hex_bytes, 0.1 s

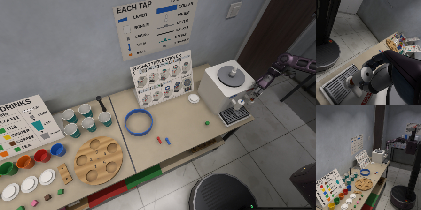R 586 744 559, 1 100 0, -77 0 -64, 28, tips 13 18 104, 20 60 105, 5 59 105, -8 36 47, -18 35 43. Base. Camera 988, 2 85 53, 100 -2 0

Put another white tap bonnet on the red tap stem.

7FC7FC883800800800D49800800800800800800800800800800800800800800800800800800
